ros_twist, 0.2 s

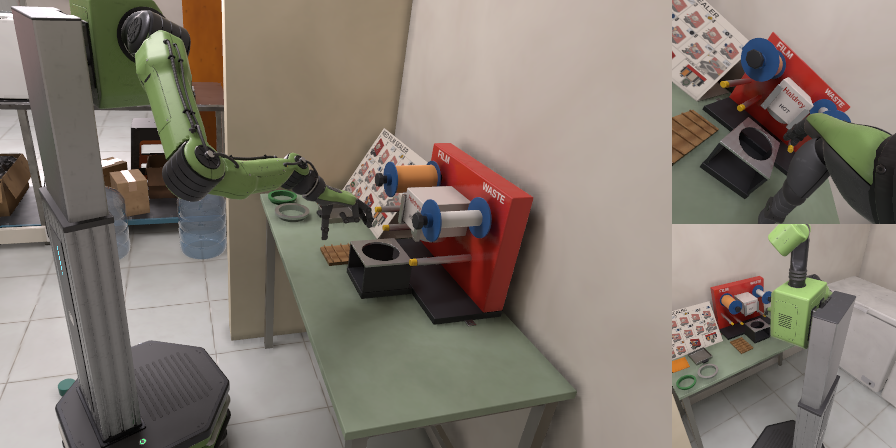R 420 -434 202, 20 -19 -96, 90 -34 26, 96, tips 15 -12 123, 24 106 124, 6 106 125, -10 40 66. Base. Camera -342 -1272 775, 59 68 -44, 78 -62 8

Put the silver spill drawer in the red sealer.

twist: {linear: {x: 0.000, y: 0.000, z: 0.000}, angular: {x: 0.00, y: 0.00, z: 0.00}}
gripper: {position: 0.096}
thumb: {thumb_x: 0.000, thumb_y: 0.000, thumb_z: 0.000}
index: {index_x: 0.000, index_y: 0.000, index_z: 0.000}
middle: {middle_x: 0.000, middle_y: 0.000, middle_z: 0.000}
ring: {ring_x: 0.000, ring_y: 0.000, ring_z: 0.000}
cmd_vel: {linear: {x: 0.000, y: 0.000}, angular: {z: 0.09}}
